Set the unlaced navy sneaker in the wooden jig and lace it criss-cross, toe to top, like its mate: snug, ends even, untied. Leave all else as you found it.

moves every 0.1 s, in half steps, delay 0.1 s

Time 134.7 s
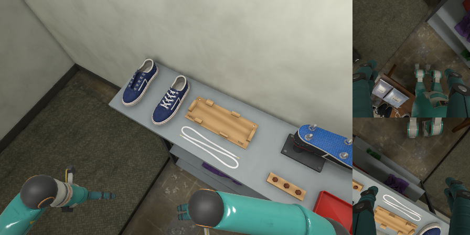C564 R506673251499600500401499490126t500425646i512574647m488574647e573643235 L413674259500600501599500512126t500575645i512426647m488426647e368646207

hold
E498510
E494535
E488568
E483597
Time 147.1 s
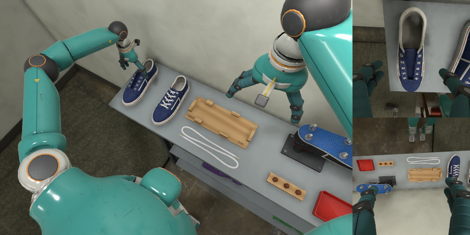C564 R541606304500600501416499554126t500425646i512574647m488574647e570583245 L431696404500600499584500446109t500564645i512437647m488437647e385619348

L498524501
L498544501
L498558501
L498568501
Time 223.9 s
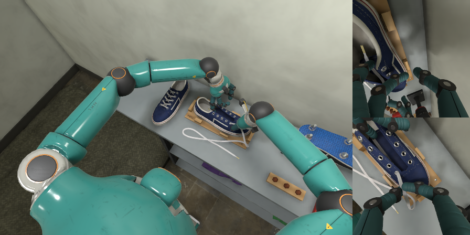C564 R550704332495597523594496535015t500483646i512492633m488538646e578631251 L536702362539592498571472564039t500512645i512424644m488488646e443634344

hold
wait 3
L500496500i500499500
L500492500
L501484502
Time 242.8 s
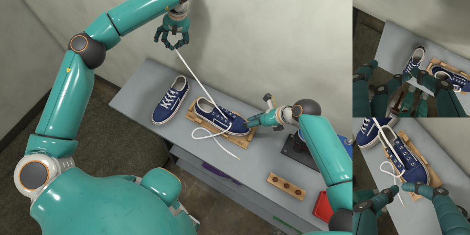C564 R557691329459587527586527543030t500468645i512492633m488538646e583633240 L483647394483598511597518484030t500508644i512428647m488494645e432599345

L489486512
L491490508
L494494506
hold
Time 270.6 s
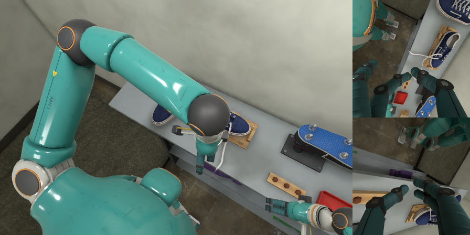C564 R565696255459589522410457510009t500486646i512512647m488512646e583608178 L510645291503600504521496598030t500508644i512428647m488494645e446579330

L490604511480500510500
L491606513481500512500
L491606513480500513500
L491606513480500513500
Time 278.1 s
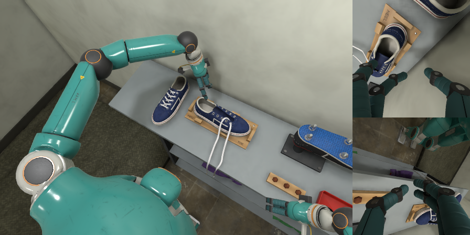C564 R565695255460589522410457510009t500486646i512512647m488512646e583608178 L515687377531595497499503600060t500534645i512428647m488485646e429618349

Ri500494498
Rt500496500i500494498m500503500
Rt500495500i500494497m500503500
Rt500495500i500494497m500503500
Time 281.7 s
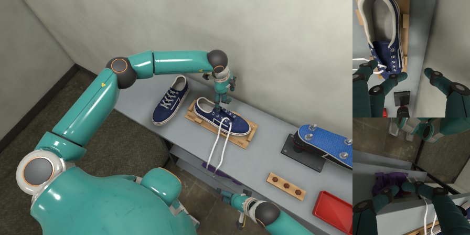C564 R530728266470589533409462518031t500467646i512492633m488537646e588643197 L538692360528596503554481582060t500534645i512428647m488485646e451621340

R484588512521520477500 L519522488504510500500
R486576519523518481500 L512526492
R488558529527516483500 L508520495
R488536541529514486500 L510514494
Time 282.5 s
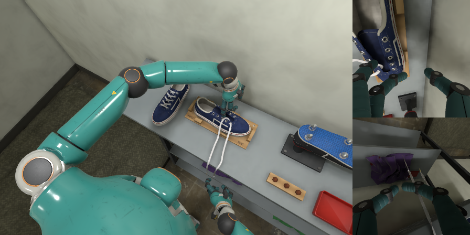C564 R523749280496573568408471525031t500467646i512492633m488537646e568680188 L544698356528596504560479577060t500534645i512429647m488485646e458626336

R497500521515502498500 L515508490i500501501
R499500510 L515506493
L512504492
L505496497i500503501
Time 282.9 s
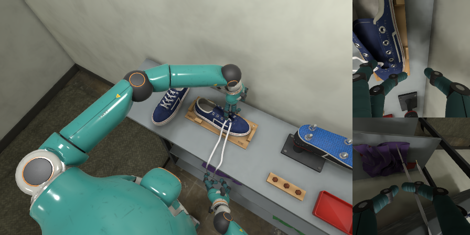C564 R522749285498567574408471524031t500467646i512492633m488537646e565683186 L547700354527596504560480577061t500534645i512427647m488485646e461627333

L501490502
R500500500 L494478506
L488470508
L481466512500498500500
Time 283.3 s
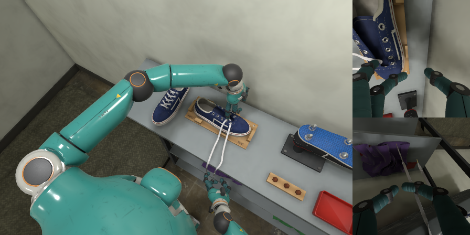C564 R522749285498567574408471524031t500467646i512492633m488537646e565683186 L547697354528596505560479577059t500534645i512430648m488485646e459625335

L476470515497492499500
L469480522493484500500
L465488527490478499500
L460500530487472499500
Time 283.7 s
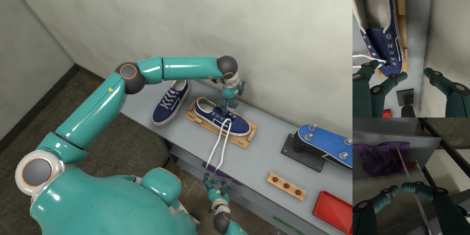C564 R522749285498567574408471524031t500467646i512492633m488537646e565683186 L542691357528596504555481581059t500534645i512430648m488485646e454621338

L458506531485468498500
L457510532485466498500
L458508534486466500500
L457510532486466500500
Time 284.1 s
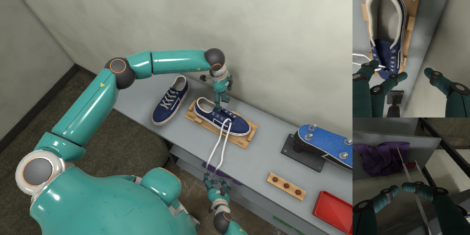C564 R522749285498567574408471524031t500467646i512492633m488537646e565683186 L532692365529596501532490594059t500534645i512430648m488485646e444622344

L457510532485466498500
L460508530487468499500
L465506527489472498500
L474506519492480498500
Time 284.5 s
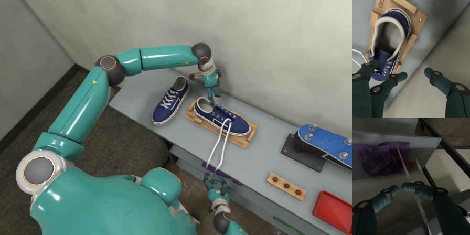C564 R522749285498567574408471524031t500467646i512492633m488537646e565683186 L523694371530595498508500600059t500534645i512430648m488485646e436623347

L484504512493488500500
L493502507
L497500502500498500500
hold
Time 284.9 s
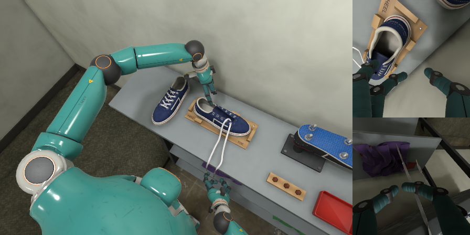C564 R522749285498567574408471524031t500467646i512492633m488537646e565683186 L520695374531595496500504600059t500534645i512430648m488485646e434623348

hold
hold
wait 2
R496502509499500498500
R491504520
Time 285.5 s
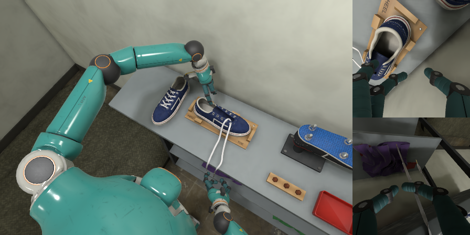C564 R522749285498567574407471524031t500467646i512492633m488537646e565683187 L520695374531595497499503600059t500534645i512430648m488485646e434623348

R488504529496498498500
R488504534
R487502532497500499500
R488502526
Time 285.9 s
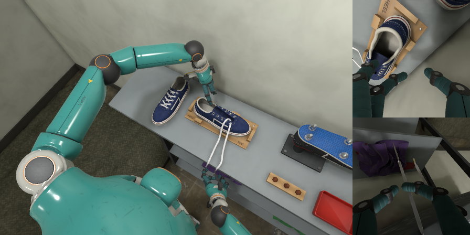C564 R520750291498569573407472524031t500467646i512492633m488537646e564686195 L520695374531595497499503600059t500534645i512430648m488485646e434623348

R491500520
R494500513
hold
hold
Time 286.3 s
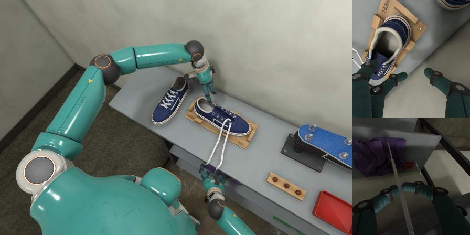C564 R518750295499569572407473525031t500467646i512492633m488537646e563687198 L520695374531595497499503600059t500534645i512430648m488485646e434623348

hold
hold
hold
hold
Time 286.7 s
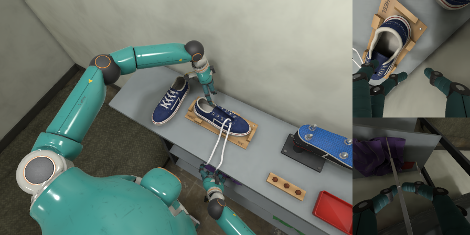C564 R518750295499569572407473525031t500467646i512492633m488537646e563687198 L520695373531595497499503600059t500534645i512430648m488485646e434623348

hold
hold
R502500499
R502500496
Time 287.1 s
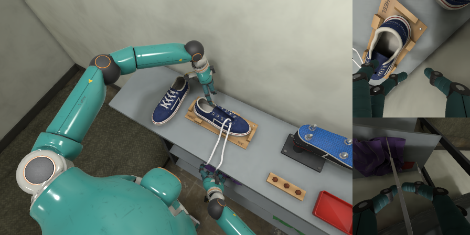C564 R518750295499569572407473525031t500467646i512492633m488537646e563687198 L520695374531595497499503600059t500534645i512430648m488485646e434623348

hold
hold
hold
R500500500
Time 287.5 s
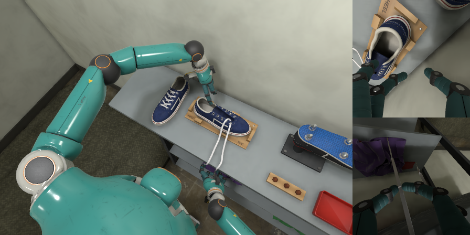C564 R519750294499569572407473525031t500467646i512492633m488537646e563687197 L520695374531595497499503600059t500534645i512430648m488485646e434623348

hold
Rt500501500
Rt500504501
hold
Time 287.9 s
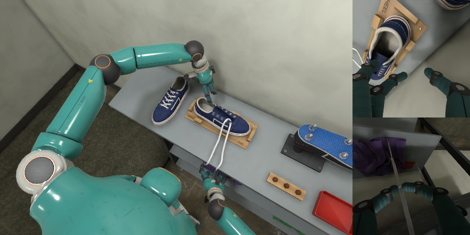C564 R519750294499569572407473525031t500467646i512492633m488537646e563687197 L520695374531595497499503600059t500534645i512430648m488485646e434623348

Rt500504501
Rt500505500
Rt500506500
Rt500506500
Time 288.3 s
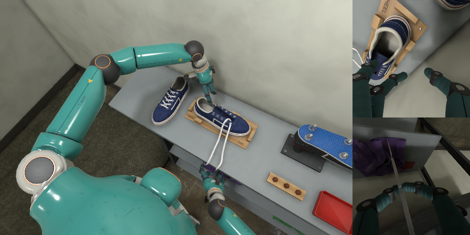C564 R519750294499569572407473525025t500472646i512492633m488537646e563687197 L520695374531595497499503600059t500534645i512430648m488485646e434623348

Rt500506499
Rt500506499
Rt500506499
Rt500505499
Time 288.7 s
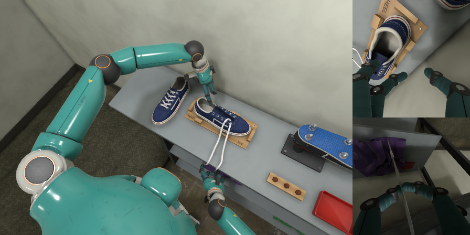C564 R519750294499569572407473525018t500479646i512492633m488537646e563687197 L520695374531595497499503600059t500534645i512430648m488485646e434623348

Rt500504500
hold
hold
hold
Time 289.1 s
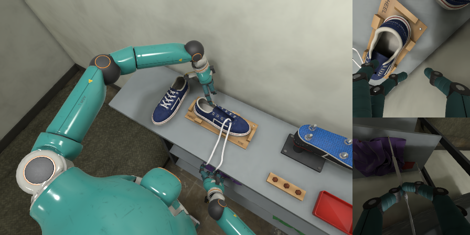C564 R519750294499569572407473525015t500483646i512492634m488537646e563687197 L520695374531595497499503600059t500534645i512430648m488485646e434623348

hold
R502494492
R505488482
R508486479
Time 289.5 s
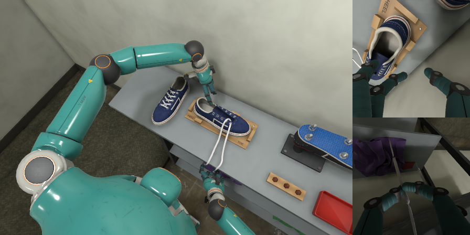C564 R519750293499569572407473525015t500483646i512492634m488537646e564686195 L520695374531595497499503600059t500534645i512430648m488485646e434623348

R507488481
R502492489
hold
hold
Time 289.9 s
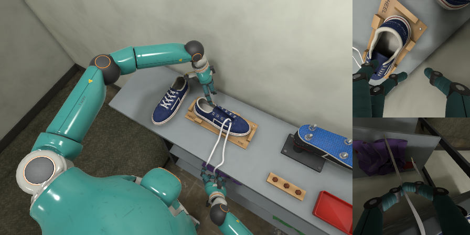C564 R520747290499569572407473525015t500483646i512492634m488537646e565684193 L520695374531595497499503600059t500534645i512430648m488485646e434623348

hold
hold
hold
hold
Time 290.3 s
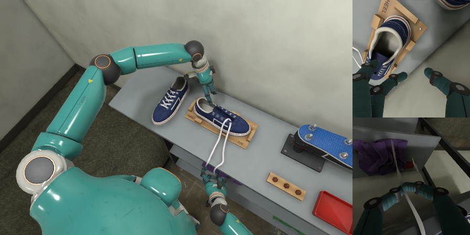C564 R520747290499569572407473525015t500483646i512492634m488537646e565684193 L520695374531595497499503600059t500534645i512430648m488485646e434623348

hold
hold
hold
hold
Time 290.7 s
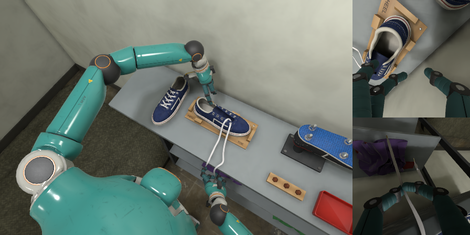C564 R520747290499569572407473525015t500483646i512492634m488537646e565684193 L520695374531595497499503600059t500534645i512430648m488485646e434623348

hold
hold
hold
hold
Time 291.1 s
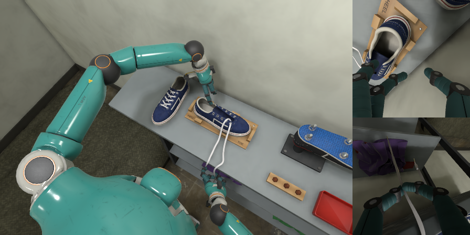C564 R520747290499569572407473525015t500483646i512492634m488537646e565684193 L520695374531595497499503600059t500534645i512430648m488485646e434623348

hold
hold
hold
hold
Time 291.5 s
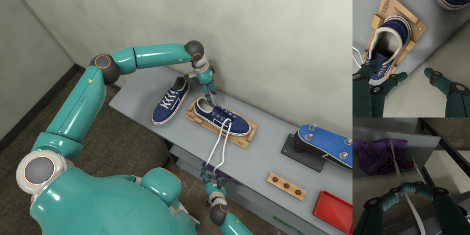C564 R520747290499569572407473525015t500483646i512492634m488537646e565684193 L520695374531595497499503600059t500534645i512430648m488485646e434623348

hold
hold
hold
hold
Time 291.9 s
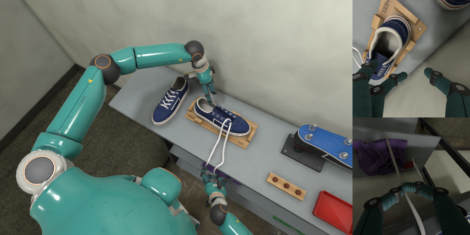C564 R520747290499569572407473525015t500483646i512492634m488537646e565684193 L520695374531595497499503600059t500534645i512430648m488485646e434623348

hold
hold
hold
hold
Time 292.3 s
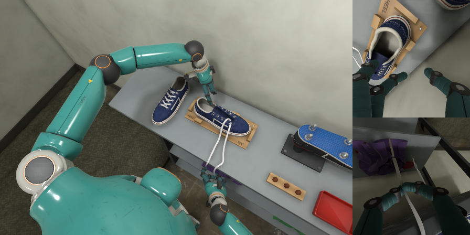C564 R520747290499569572407473525015t500483646i512492634m488537646e565684193 L520695374531595497499503600059t500534645i512430648m488485646e434623348

hold
hold
hold
hold
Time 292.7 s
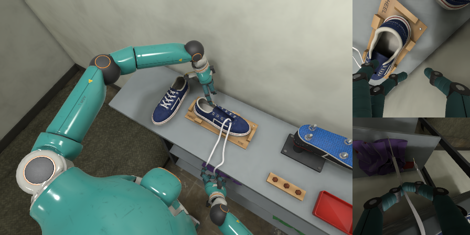C564 R520747290499569572407473525015t500483646i512492634m488537646e565684193 L520695374531595497499503600059t500534645i512430648m488485646e434623348

hold
hold
hold
hold
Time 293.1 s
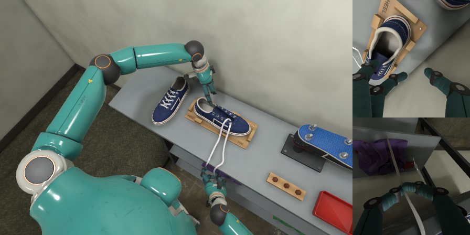C564 R520747290499569572407473525015t500483646i512492634m488537646e565684193 L520695374531595497499503600059t500534645i512430648m488485646e434623348

hold
hold
hold
Lt500495500m500503500
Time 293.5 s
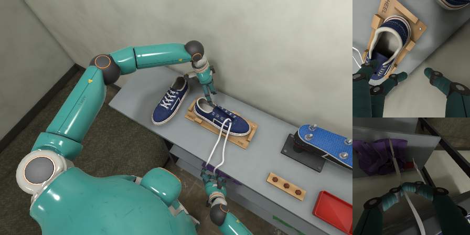C564 R520747290499569572407473525015t500483646i512492634m488537646e565684193 L520695374531595497499503600059t500534645i512430648m488485646e434623348

Lt500496502i500499499
Li500498499m500503500
Lt500496501
Lt500493500
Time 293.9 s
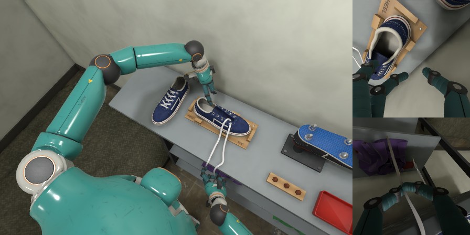C564 R520747290499569572407473525015t500483646i512492634m488537646e565684193 L520695374531595497499503600055t500530647i512429647m488488646e434623348

Lt500493500
Lt500493500
Lt500493500
Lt500492499
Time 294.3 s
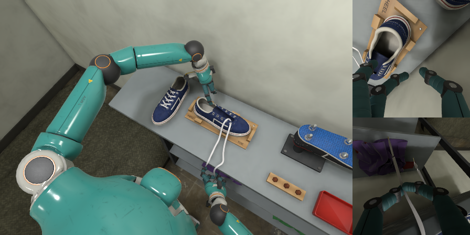C564 R520747290499569572407473525015t500483646i512492634m488537646e565684193 L520695374531595497499503600047t500522647i512428647m488488646e434623348

Lt500492499
Lt500493499
Lt500496499
hold
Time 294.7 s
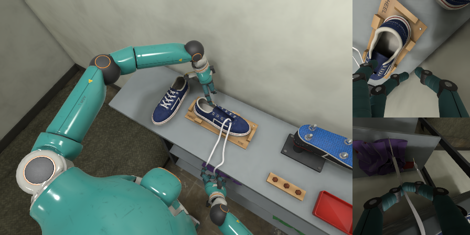C564 R520747290499569572407473525015t500483646i512492634m488537646e565684193 L520695374531595497499503600038t500514646i512428647m488488646e434623348

hold
R502496496498498501500 L502498499
R501490490494496502500
R502482485490496504500
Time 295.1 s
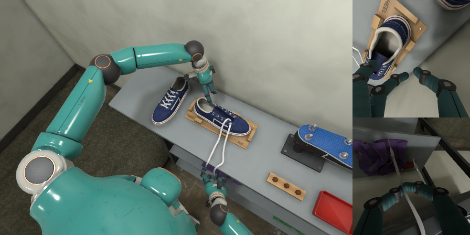C564 R520747290498570572407472524015t500483646i512492634m488537646e566684193 L520695373531595497499503600037t500512645i512428647m488488646e434623348

R504476476487494506500 L499504498
R507464470481490507500 L499506498
R512454466476488511500 L500508500
R517446468473486513500 L500510500
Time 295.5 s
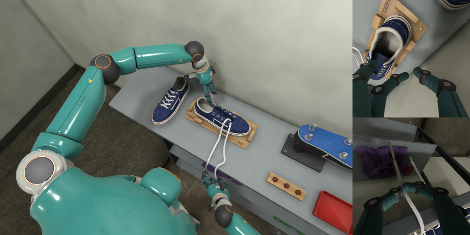C564 R521740284491577563407471522015t500483646i512492634m488537646e576671196 L520695373531595497499503600037t500512645i512428647m488488646e434624348

R522438467472484516500 L500514500
R527428471472484516500
R531424478472484516500
R535418485474484514500 L500500500
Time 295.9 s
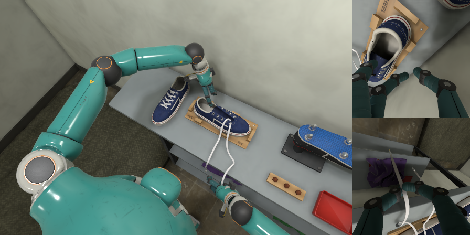C564 R526727277477586544408465519015t500483646i512492634m488537646e587647200 L520697373531595497499503600037t500512645i512428647m488488646e435625348

R538412490475486513500
R538406497478488510500
R538402507483492506500
R536400515487494506500
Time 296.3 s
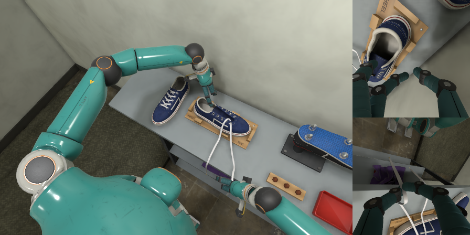C564 R532710274467590529409461517015t500483646i512492634m488537646e590629201 L520697373531595497499503600037t500512645i512428647m488488646e435625348

R536400522490496504500
R533404529491498501500
R530410540e498462520
R526418552497500499500
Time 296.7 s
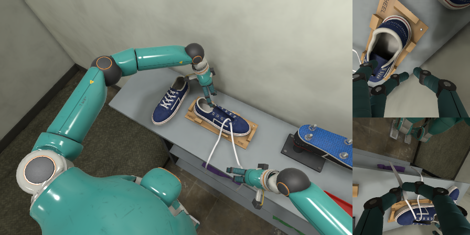C564 R540689279464591521410461518015t500483646i512492634m488537646e590617201 L520697373531595497499503600037t500512645i512428647m488488646e435625348

R523424561496500498500
R520434573496500498500
R518442581496500498500
R514452586494502499500
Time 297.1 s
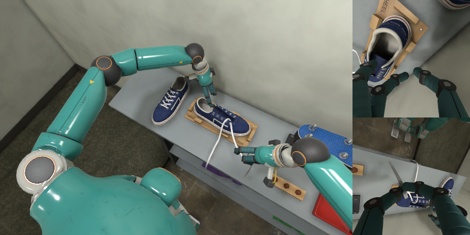C564 R545672291465592519410462519015t500483646i512492634m488537646e590613211 L520697373531595497499503600037t500512645i512428647m488488646e435625348

R510460586494504499500e485490585
R509468577493510500500
R509474566492514498500
R507484552490520499500
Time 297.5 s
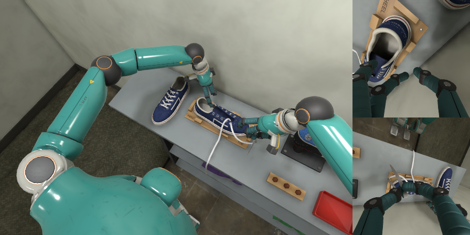C564 R548662311466593515411463526015t500483646i512492634m488537646e586611232 L520697373531595497499503600037t500512645i512428647m488488646e434625348

R505490542488526500500
R506496532487530501500
R504500526487534501500
R505504523487536501500
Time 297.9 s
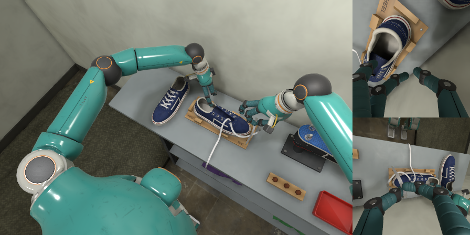C564 R549660319468594512418466546015t500483646i512492634m488537646e582610240 L520697373531595497499503600037t500512645i512428647m488488646e434625348

R507502522486536500500
R507502522486534500500
R504502521487534501500e486490526
R504504521487536501500e485488524
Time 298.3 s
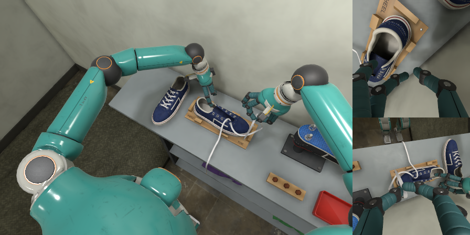C564 R551661324470595510434471569015t500483646i512492634m488537646e580609246 L520697373531595497499503600037t500512645i512428647m488488646e434625348

R502500522487536501500
R504502521486536500500
R505504523486534500500
R505502523486534500500
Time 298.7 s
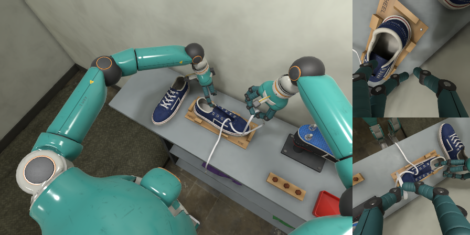C564 R551661329472596508455479587015t500483646i512492634m488537646e576608251 L520697373531595497499503600037t500512645i512428647m488488646e435625348

R504502521486536500500
R504502521487536499500
R506502520487536499500
R505500523487536499500
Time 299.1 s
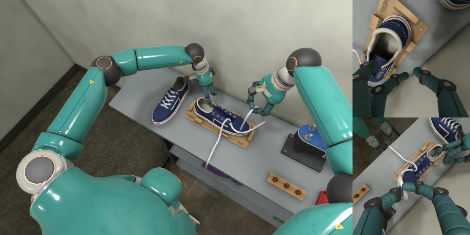C564 R553662333473596505480489597015t500483646i512492634m488537646e572608257 L520697373531595497499503600037t500512645i512428647m488488646e435625348

R505502523487536499500
R504504521487534499500
R504504521489534498500e477494527
R504504521489536498500e474494526
